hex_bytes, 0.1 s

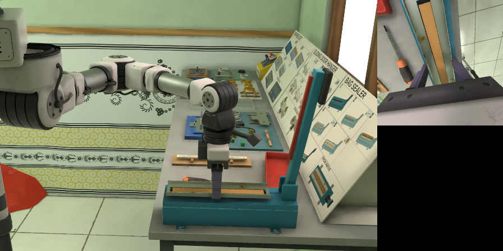R 72 519 955, 0 100 0, -3 0 -100, 58. Base. Camera 1423, 0 36 93, 100 -1 0

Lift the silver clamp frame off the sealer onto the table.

7F87A17C88008008008B0800800800
